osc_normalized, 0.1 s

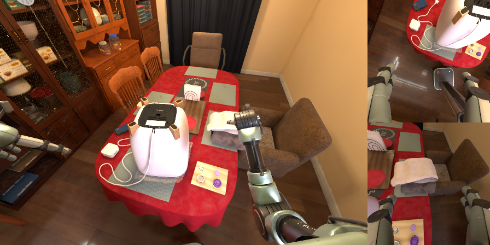R 593 -383 404, 55 -44 -71, -46 -87 18, 126, tips 0 -75 146, 12 74 147, -12 74 147. L 404 364 591, 24 -7 -97, -10 -99 5, 126, tips 0 75 145, 12 -74 147, -12 -74 147. Base. Camera 134 -10 929, 70 -9 -71, -13 -99 0

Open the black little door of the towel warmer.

[0.018, 0.104, 0.084, 0.049, 0.039, -0.049, -1.00, 0.000, 0.000, 0.000, 0.000, 0.000, 0.000, 0.000, 0.000, 0.000, 0.002, 0.002, 0.000, 0.000, 0.000, 0.000, -1.00, 0.000, 0.000, 0.000, 0.000, 0.000, 0.000, 0.000, 0.000, 0.000, 0.000, 0.000, 0.000]
